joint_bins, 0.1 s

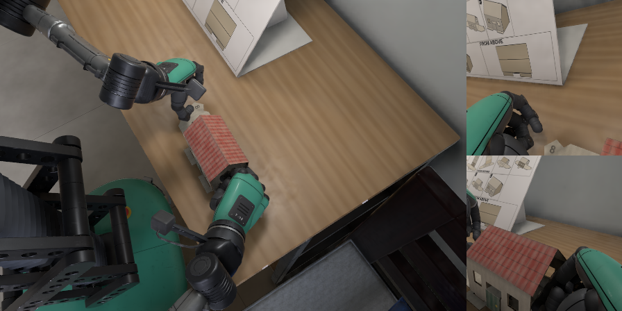R joints 4 40 -31 104 89 -30 -25, 404 -53 12, -4 64 -76, 82 46 34, 0, tips 21 44 81, 19 40 121, 6 43 74, -10 40 66, -22 39 60. L joints 19 26 -54 119 -11 -110 110, 384 113 25, 15 -10 -98, -54 -84 1, 19, tips 16 -23 107, 17 -71 108, 6 -44 75, -10 -40 66, -21 -39 60. Torso joints 297. Base. Camera 362 -306 659, 9 41 -91, 96 -28 -3

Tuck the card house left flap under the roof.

128 128 128 128 128 128 128 0 128 128 128 128 128 128 128 128 128 128 128 128 128 128 128 128 129 128 125 133 132 130 51 128 128 128 128 128 128 128 128 128 128 128 128 128 128 128 128 128 128 128
